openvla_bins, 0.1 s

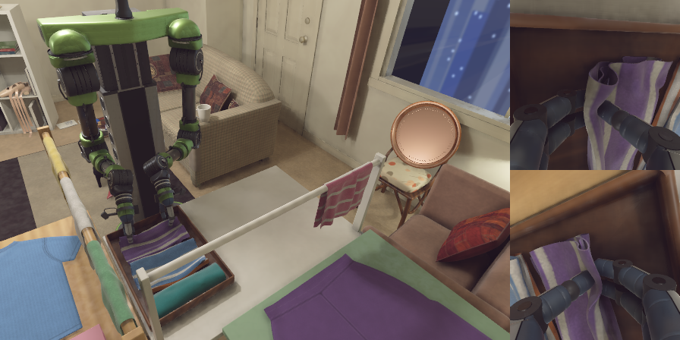R -476 266 1230, 3 95 30, -40 -26 88, 0, tips 0 -9 143, 12 7 145, -12 8 145. L -348 214 1310, 6 95 31, 55 23 -80, 0, tips 0 10 144, 12 -8 145, -12 -8 145. Base. Camera 1004, 5 -80 -59

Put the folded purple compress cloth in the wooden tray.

127 128 129 129 128 128 0 128 128 128 128 128 128 128 128 128 127 128 129 129 128 128 0 128 128 128 128 128 128 128 128 128 128 128 128
